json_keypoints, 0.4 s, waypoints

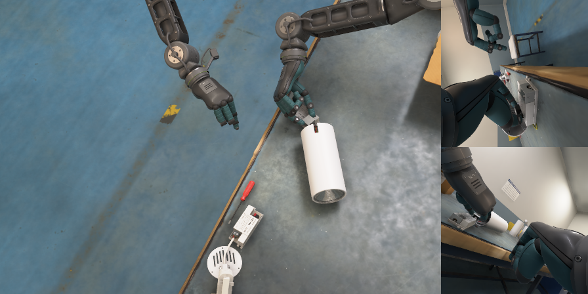R 535 96 22, 33 55 -76, 39 66 65, 0, tips 21 44 80, 18 47 124, 6 43 75, -10 40 66. L 453 254 37, 40 80 -46, -89 45 2, 10, tips 15 -29 125, 15 -63 126, 7 -44 67, -10 -42 59. Base. Camera 1242 498 1352, -42 -27 -87, -42 90 -8
{"right": {"points": [495.2, 29.9, 113.6, 531.2, 89.9, 15.6, 539.0, 103.0, 28.5], "thumb": [20.8, 43.7, 80.4], "index": [17.7, 47.4, 124.4], "middle": [6.3, 43.2, 74.5], "ring": [-9.9, 39.9, 66.5]}, "left": {"points": [405.9, 158.8, 92.3, 440.0, 261.2, 37.7, 466.9, 247.6, 37.2], "thumb": [14.7, -28.6, 124.7], "index": [15.4, -63.4, 126.0], "middle": [6.6, -44.1, 66.5], "ring": [-9.8, -41.8, 59.1]}, "base": [0.0, 0.0, 0.000]}

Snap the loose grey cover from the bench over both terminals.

{"right": {"thumb": [20.7, 43.7, 80.2], "index": [17.3, 48.3, 124.4], "middle": [6.6, 43.3, 74.9], "ring": [-10.0, 40.1, 66.6]}, "left": {"points": [405.7, 159.2, 89.4, 444.3, 259.3, 34.7, 462.1, 250.3, 34.4], "thumb": [15.8, -35.6, 122.6], "index": [16.2, -56.3, 123.5], "middle": [6.5, -44.1, 66.4], "ring": [-9.8, -41.0, 59.8]}, "base": [0.0, -0.1, 0.000]}
